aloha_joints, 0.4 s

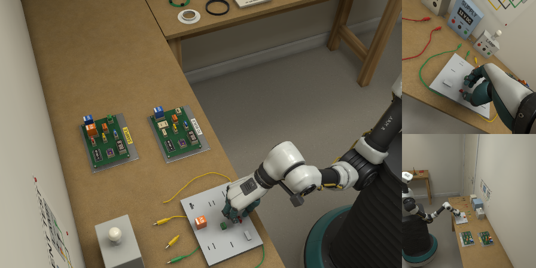R joints 31 -4 104 -11 -89 7, 570 -231 49, 8 -2 -100, 98 -18 8, 15, tips 15 32 124, 24 61 125, 6 62 125, -10 40 66, -22 39 59. Torso joints 278. Base. Camera 953 172 1140, -33 -51 -80, -84 55 -1
[0.534, -0.075, 1.821, -0.198, -1.546, 0.123, 0.16, 0.015, 0.032, 0.124, 0.024, 0.061, 0.125, 0.006, 0.062, 0.125, -0.010, 0.040, 0.066, -0.022, 0.039, 0.059, 0.278, 0.000, 0.000, 0.000]

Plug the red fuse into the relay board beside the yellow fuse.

[0.497, -0.075, 1.804, -0.201, -1.488, 0.129, 0.16, 0.015, 0.031, 0.124, 0.024, 0.062, 0.125, 0.007, 0.063, 0.125, -0.010, 0.040, 0.066, -0.021, 0.039, 0.059, 0.278, 0.000, 0.000, 0.000]
